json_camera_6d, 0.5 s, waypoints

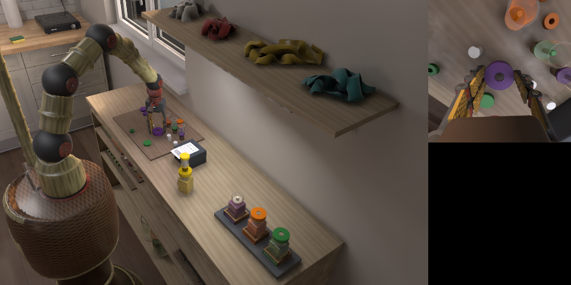R -293 -69 1842, -3 80 61, 99 11 -10, 56. Base. Camera 1112, 2 -80 -60
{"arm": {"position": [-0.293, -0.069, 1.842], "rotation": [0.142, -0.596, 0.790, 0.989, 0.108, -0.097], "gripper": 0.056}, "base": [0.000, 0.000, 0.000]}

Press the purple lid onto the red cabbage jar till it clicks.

{"arm": {"position": [-0.259, -0.081, 1.774], "rotation": [0.204, -0.582, 0.787, 0.979, 0.141, -0.149], "gripper": 0.040}, "base": [0.000, 0.000, 0.000]}
